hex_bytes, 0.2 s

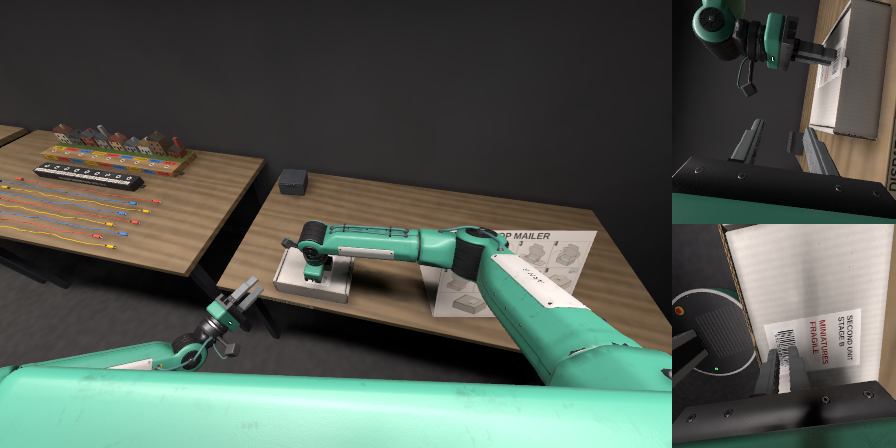R -55 687 362, 0 100 1, 19 -1 98, 12. L -225 618 297, 59 0 81, 0 100 0, 50. Base. Camera 782, 0 76 65, 100 0 0

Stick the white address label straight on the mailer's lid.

80B7DF85B800800800E408008008008008008008B4800800800
